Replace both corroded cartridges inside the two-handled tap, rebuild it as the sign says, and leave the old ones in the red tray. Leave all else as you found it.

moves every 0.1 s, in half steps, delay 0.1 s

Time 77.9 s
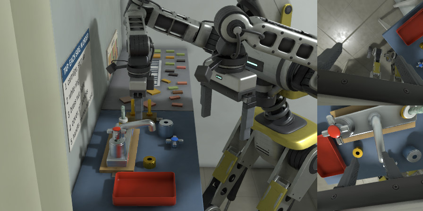C526 R482646538500600499502501600048e480584608 L534608445500600500443500582110e601578455

R452488585
R454506584
R455522579e509520571
R466550561
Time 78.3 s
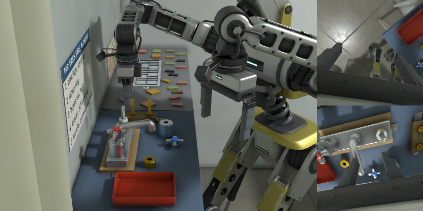C526 R472645557500600499502501600048e480587627 L534608445500600500443500582110e601578455

R478574538
R489588518
R497584506
R500556500
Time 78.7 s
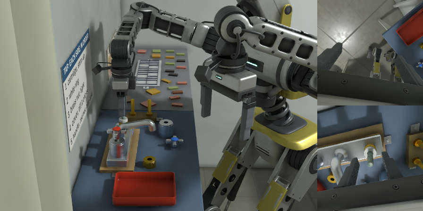C526 R468661564500600500502500600048e480594635 L534608445500600500443500582110e601578455

R500526500
hold
hold
R500500500500500500475
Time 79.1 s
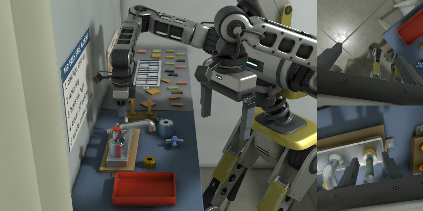C526 R468667565500600500502500600048e479597634 L534608445500600500443500582110e601578455

hold
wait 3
R499500498500500500492
hold
R502500499
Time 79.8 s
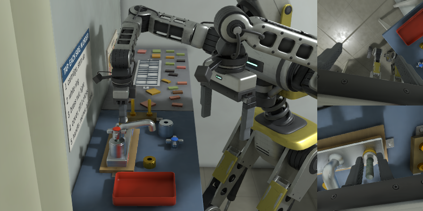C526 R468667564500600500502500600029e479597634 L534608445500600500443500582110e601578455

hold
R500496500
R500472500
R500444500e507474505
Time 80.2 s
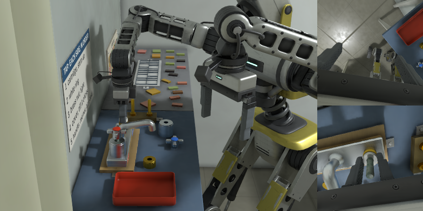C526 R468666564500600500502500600029e479597634 L534608445500600500443500582110e601578455

R500426500
R503420501
R516416500
R534420499
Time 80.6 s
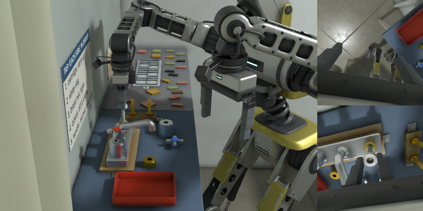C526 R468652564500600500502500600029e481591635 L534608445500600500443500582110e601578455

R563464498
R582518499e504492502
R573562499e497506499
R555588499e491520492
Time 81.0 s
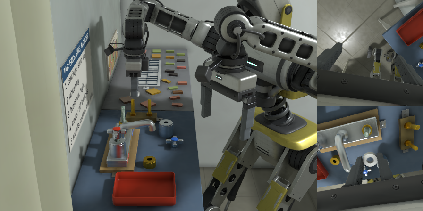C526 R481644564500600500502500600029e483588636 L534608445500600500443500582110e601578455

R537602500e486530487
R522604499e484536484
R513602499e485538481
R507596500e487536485
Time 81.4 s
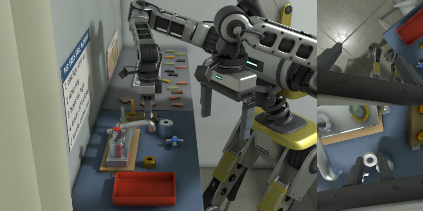C526 R490665564500600500502500600029e480593633 L534607445500600500443500582110e601578455

R502570499
R500544500
R500528500
R500518500
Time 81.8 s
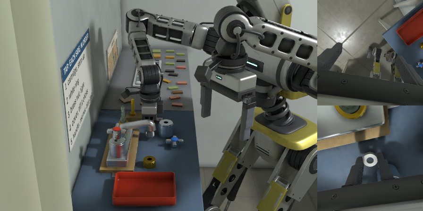C526 R491681564500600500502500600029e478600630 L534608445500600500443500582110e601578455

R500508500
R500502500
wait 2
R500502500500500500519
hold
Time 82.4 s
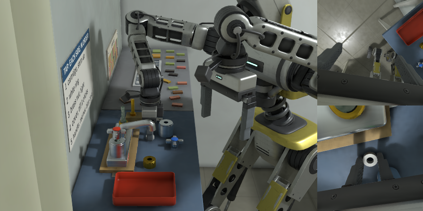C526 R491683564500600500502500600029e477601629 L534608445500600500443500582110e601578455

hold
hold
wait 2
R500486500
R498468501500500500487
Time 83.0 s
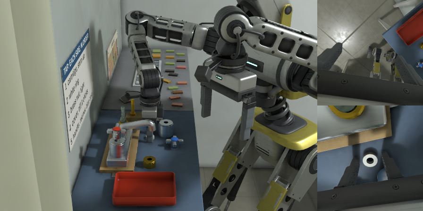C526 R491683564500600500502500600048e477601629 L534608445500600500443500582110e601578455

R496438500
R491414501
R481404499e515460522
R468406500e515462519
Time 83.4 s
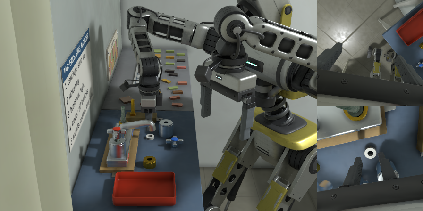C526 R490671564500600500502500600035e479596633 L534608445500600500443500582110e601578455

R445420501
R428442503
R420480502
R425516502
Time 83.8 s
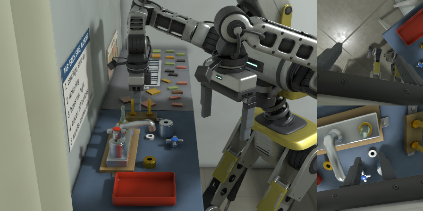C526 R478653564500600500502500600035e482591636 L534608445500600500443500582110e601578455

R454542501
R486548499
R500536500
R500520500
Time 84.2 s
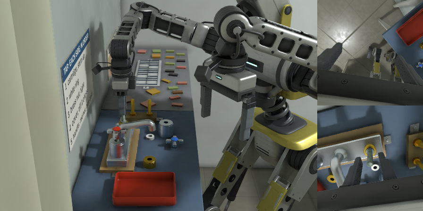C526 R468660564501600500502500600035e480595635 L534608445500600500443500582110e601578455

hold
R500502500
R500500500500500500466
hold
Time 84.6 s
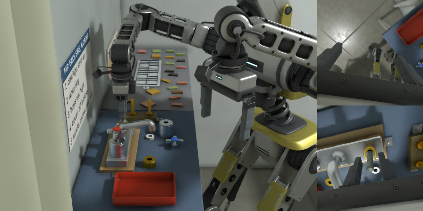C526 R468662564500600500502500600035e480596634 L534608445500600500443500582110e601578455

hold
hold
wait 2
R500488500
R500474500e504486502
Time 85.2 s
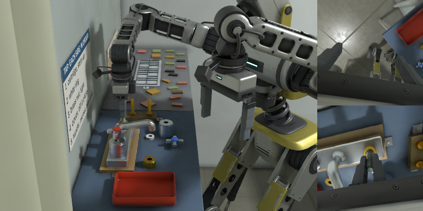C526 R468662564500600500502500600012e480596634 L534608445500600500443500582110e601578455

R502456499e505478501
R502442496e506476499
R504422484e505470488
R507416468e502466471
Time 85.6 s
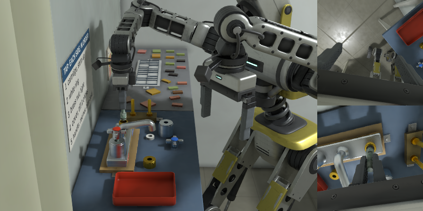C526 R468652564500600500502500600012e481592635 L534608445500600500443500582110e601578455

R514438444e498464448
R520458423
R524470410
R526482404
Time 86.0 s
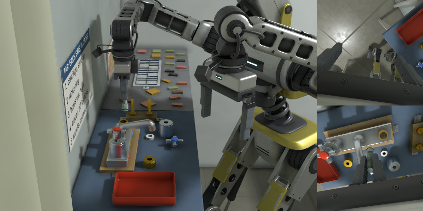C526 R472639550500600500501500600012e480584624 L534608445500600500443500582110e601578455

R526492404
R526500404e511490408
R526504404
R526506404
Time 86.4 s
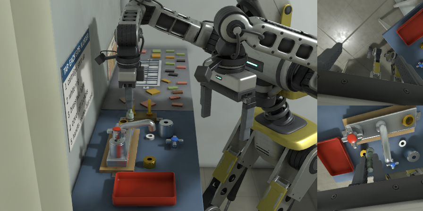C526 R477638529500600500502500600012e481582603 L534608445500600500443500582110e601578455

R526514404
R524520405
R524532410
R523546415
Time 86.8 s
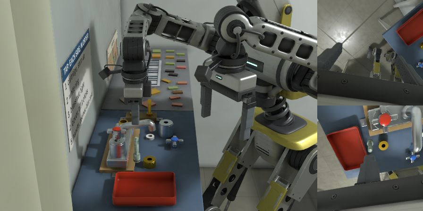C526 R483641508501600500502500600000e487584582 L534608445500600500443500582110e601578455

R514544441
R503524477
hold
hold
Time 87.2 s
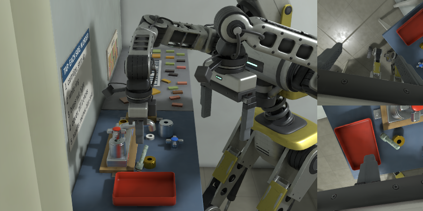C526 R486648498500600500502500600000e492590569 L534608445500600500443500582110e601578455

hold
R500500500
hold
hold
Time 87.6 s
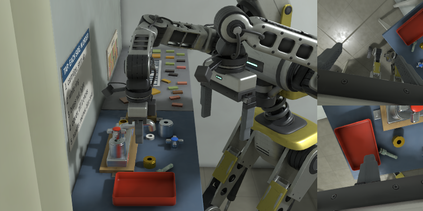C526 R485648498500600500502500600000e492590569 L534608445500600500443500582110e601578455

hold
hold
R508504507500486500513
R517508513500472500527
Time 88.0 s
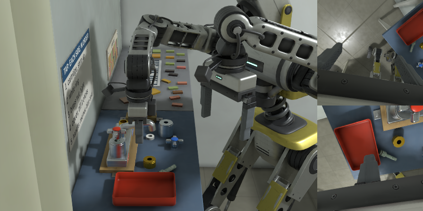C526 R486648498500600500500500600000e492590569 L534608445500600500443500582110e601578455

R525512520500466500500
R534516527500466500513
R540522530500468500500
R541524532500468500500
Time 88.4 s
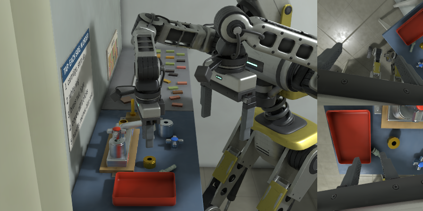C526 R492652503500600500475500597040e489590574 L534608445500600500443500582110e601578455

R541530532500468500500
R539534528500466500500
R533540525502466499500
R526546522502468499500
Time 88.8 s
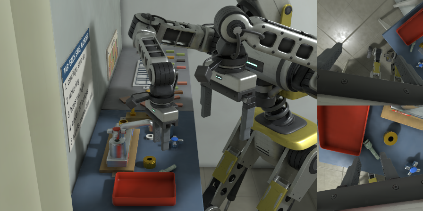C526 R501659509499600500451500587040e486591579 L534608445500600500443500582110e601578455

R520550514500468500500
R511548507499468498500
R505540504502468499500e498518497
R501528502500470500500e500510496
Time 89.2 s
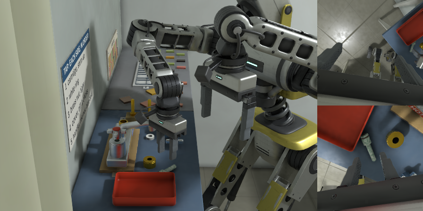C526 R504669512500600500432500573040e484596579 L534608445500600500443500582110e601578455

R500514500500480500500
hold
hold
hold
